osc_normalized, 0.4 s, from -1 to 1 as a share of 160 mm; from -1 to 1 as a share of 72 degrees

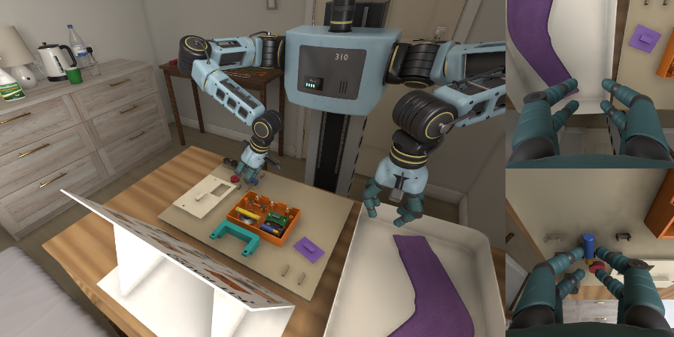R 361 -155 39, 0 -37 -93, 100 0 0, 15, tips 18 -15 131, 19 16 131, -19 16 131, -19 -15 131. L 441 263 155, -3 0 -100, 0 -100 0, 32, tips 19 24 131, 19 -24 131, -19 -24 131, -19 24 131. Base. Camera 914 242 563, -67 -45 -59, -53 85 -4

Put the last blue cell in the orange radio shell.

[-0.003, 0.002, 0.000, 0.000, 0.000, -0.003, 1.00, 0.000, 0.034, -0.011, 0.000, -0.056, -0.021, 0.000, -0.054, -0.022, 0.000, 0.058, -0.022, 0.000, 0.000, 0.000, 0.000, 0.000, 0.000, 0.41, 0.000, 0.000, 0.000, 0.000, 0.000, 0.000, 0.000, 0.000, 0.000, 0.000, 0.000, 0.000, 0.000, 0.000, 0.000]
